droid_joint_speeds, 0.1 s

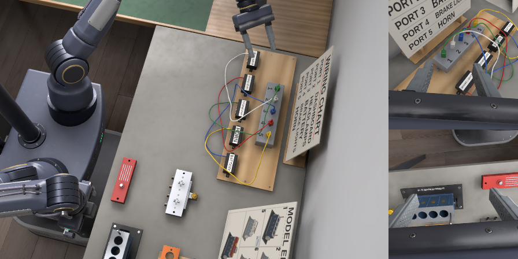R joints -28 -15 -9 115 -21 87 21, 271 -238 172, 0 0 -100, 0 100 0, 110. L joints 41 40 31 54 16 71 97, 630 360 157, 47 -67 -57, -82 -58 0, 60. Torso joints 330. Base. Camera 604 -426 1420, -8 36 -93, 97 23 0

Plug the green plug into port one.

[0.00, 0.00, 0.00, 0.00, 0.00, 0.00, 0.00, 0.00, 0.06, -0.13, 0.01, 0.09, 0.05, 0.04, 0.00, 0.46, 0.000, 0.000, 0.000, 0.00]
